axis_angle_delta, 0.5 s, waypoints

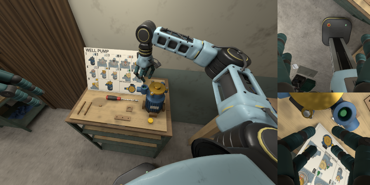R 503 -236 1033, -1 -1 -100, -29 96 -1, 24, tips 19 -20 131, 19 20 131, -19 20 131, -19 -20 131. L 362 196 1205, 0 0 -100, 0 -100 0, 112, tips 19 66 131, 19 -66 131, -19 -66 131, -19 66 131. Base. Head -24 49. Camera 125 -32 1391, 60 -27 -75, -41 -91 0

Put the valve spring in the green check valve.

right position: 1.3 -1.2 0.0; rotation: -0.02 0.02 -1.00 51.2; gripper: 2.5; thumb: 0.0 0.0 0.0; index: 0.0 0.1 0.0; middle: 0.0 0.0 0.0; ring: 0.0 -0.1 0.0
left position: 0.0 0.0 0.0
base: 0.0 0.1 0.0
head: 0.3 0.0
